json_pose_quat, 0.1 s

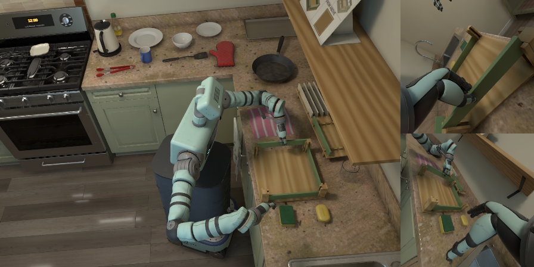R 450 -353 1142, 11 19 -98, 51 83 22, 81, tips 13 -10 103, 18 89 104, 3 90 105. L 445 150 1016, 18 6 -98, -44 90 -2, 3, tips 14 -30 105, 19 -44 106, 4 -46 105. Base. Camera 507 -1023 2421, -27 60 -76, 94 34 -7
{"right": {"position": [0.450, -0.353, 1.142], "rotation": [0.029, 0.269, 0.957, 0.108], "gripper": 0.081, "thumb": [0.013, -0.010, 0.103], "index": [0.018, 0.089, 0.104], "middle": [0.003, 0.090, 0.105]}, "left": {"position": [0.445, 0.150, 1.016], "rotation": [0.093, -0.225, 0.970, 0.011], "gripper": 0.003, "thumb": [0.014, -0.030, 0.105], "index": [0.019, -0.044, 0.106], "middle": [0.004, -0.046, 0.105]}, "base": [0.000, 0.000, 0.000]}

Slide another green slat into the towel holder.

{"left": {"position": [0.446, 0.150, 1.010], "rotation": [0.093, -0.225, 0.970, 0.012], "gripper": 0.000, "thumb": [0.018, -0.053, 0.096], "index": [0.016, -0.027, 0.098], "middle": [0.004, -0.040, 0.102]}}
